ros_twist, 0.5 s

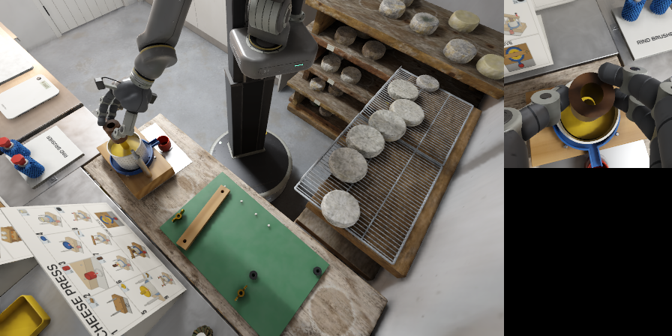R 255 -557 233, 14 -68 -72, -98 -20 0, 39, tips 0 -29 175, 30 19 175, 0 33 179, -30 103 174. Base. Camera 827 -331 856, -44 19 -88, 31 95 5

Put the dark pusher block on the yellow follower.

twist: {linear: {x: 0.003, y: 0.000, z: -0.011}, angular: {x: -0.05, y: 0.12, z: 0.00}}
gripper: {position: 0.024}
thumb: {thumb_x: 0.000, thumb_y: 0.000, thumb_z: 0.000}
index: {index_x: 0.000, index_y: 0.000, index_z: 0.000}
middle: {middle_x: 0.000, middle_y: 0.000, middle_z: 0.000}
ring: {ring_x: 0.000, ring_y: 0.000, ring_z: 0.000}
cmd_vel: {linear: {x: 0.000, y: 0.000}, angular: {z: 0.000}}
